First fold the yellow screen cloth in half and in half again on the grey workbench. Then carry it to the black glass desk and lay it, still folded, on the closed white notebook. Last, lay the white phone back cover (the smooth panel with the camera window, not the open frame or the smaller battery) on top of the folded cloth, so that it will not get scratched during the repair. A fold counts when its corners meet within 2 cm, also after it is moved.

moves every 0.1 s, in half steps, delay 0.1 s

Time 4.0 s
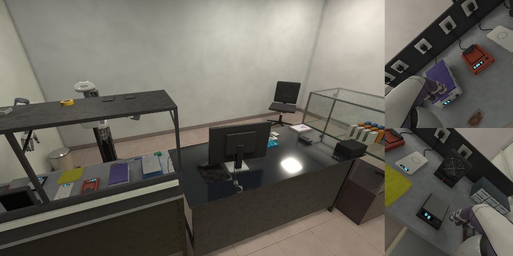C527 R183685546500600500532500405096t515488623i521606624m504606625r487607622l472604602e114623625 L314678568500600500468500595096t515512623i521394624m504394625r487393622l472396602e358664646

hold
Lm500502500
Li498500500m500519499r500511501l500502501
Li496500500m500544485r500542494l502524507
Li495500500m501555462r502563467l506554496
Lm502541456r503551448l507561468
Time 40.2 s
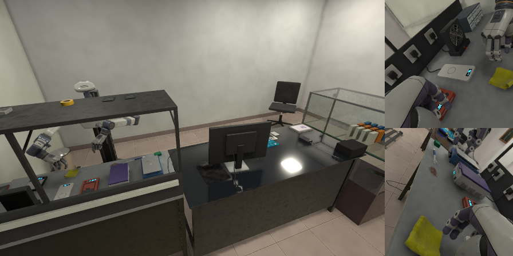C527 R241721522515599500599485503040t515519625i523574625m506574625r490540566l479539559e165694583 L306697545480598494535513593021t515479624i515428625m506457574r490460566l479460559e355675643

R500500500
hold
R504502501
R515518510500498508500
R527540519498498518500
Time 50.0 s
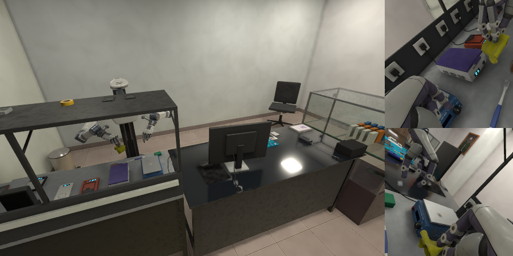C527 R350695559541591490588458478000t513539625i525548625m506552626r490543556l478542551e241698603 L400697582481598491522513597021t515479624i515428625m506457574r490460566l479460559e431675684

B510574519
B512576519
B513575519
B513575519
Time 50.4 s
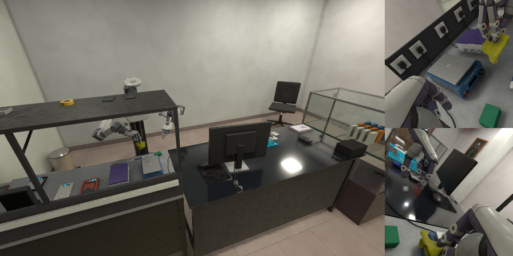C527 R389695573541591492589458483000t513539625i525548625m506552626r490543556l478542551e278698611 L438697598481598490517514598021t515479624i515428625m506457574r490460566l479460559e463675702

B514574519
B516574518
B517573518
B517571518
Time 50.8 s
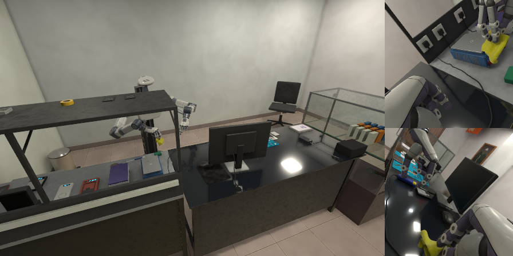C527 R428695586541591494590458488000t513539625i525548625m506552626r490543556l478542551e315698619 L475697615482598489512514598021t515479624i515428625m506457574r490460566l479460559e494675720

B518569518
B518566517
B518564517
B518560516
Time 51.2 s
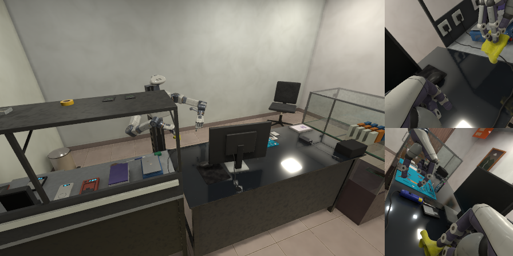C527 R464695600542591496591458493000t513539625i525548625m506552626r490543556l478542551e350698626 L510697630482598488506513599021t515479624i515428625m506457574r490460566l479460559e524675737

B518556515
B517552514
B516549513
B516546512
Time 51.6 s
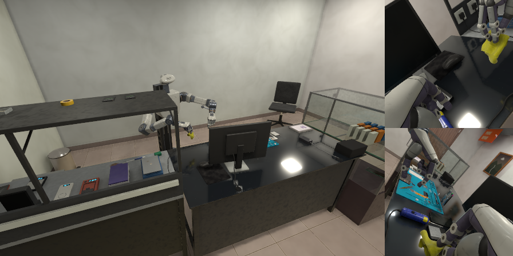C527 R494695611542591498591458497000t513539625i525548625m506552626r490543556l478542551e380698633 L539697643483598487502513599021t515479624i515428625m506457574r490460566l479460559e548675751

B515542511
B514537510
B512532509
B510527507
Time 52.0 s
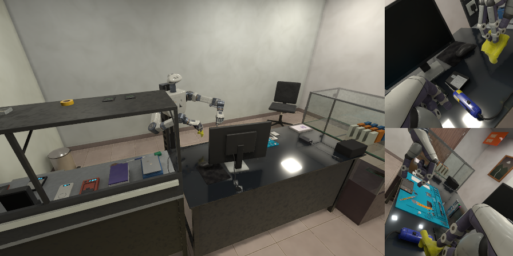C527 R516695619542591499591458500000t513539625i525548625m506552626r490543556l478542551e402698638 L560697653483598486499514599021t515479624i515428625m506457574r490460566l479460559e567675762

L497498500 B509523506
B507518505
B505513504
B504508502
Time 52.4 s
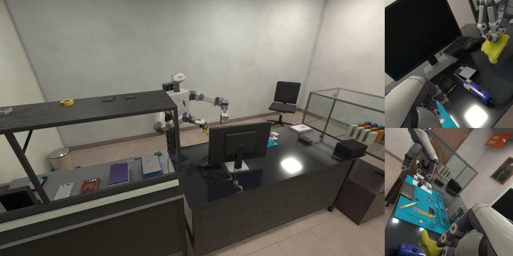C527 R528695624542591500591458501000t513539625i525548625m506552626r490543556l478542551e415698641 L571697659483598486497513599021t515479624i515428625m506457574r490460566l479460559e577675768

hold
B501503501
B502506502
B505512503
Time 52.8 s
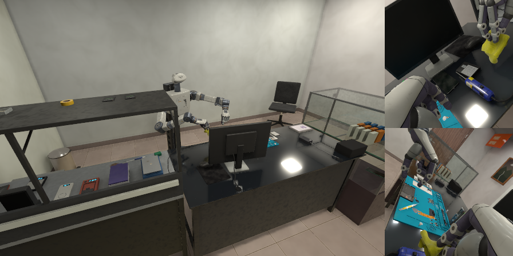C527 R530695625542591501591458501000t513539625i525548625m506552626r490543556l478542551e418698642 L572697660484598486497513599021t515479624i515428625m506457574r490460566l479460559e579675769

B507517504
B509522505
B511526506
B513530508
